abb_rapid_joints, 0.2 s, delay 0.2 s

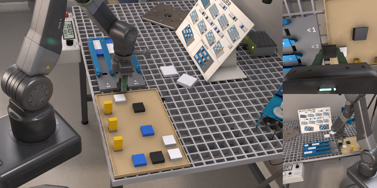R joints -8 32 111 -1 37 35, 428 -17 911, 0 -1 -100, -45 -90 1, 39. Torso joints 482. Camera -274 -863 1771, 53 56 -63, 76 -65 6
MoveAbsJ [-7.8,32.2,111.1,-0.7,37.0,34.9], vmax, fine, tool0;
g_MoveTo 38.7;
Set_torso [481.8];

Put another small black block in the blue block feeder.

MoveAbsJ [-15.8,37.0,103.7,-0.1,39.3,42.3], vmax, fine, tool0;
g_MoveTo 29.2;
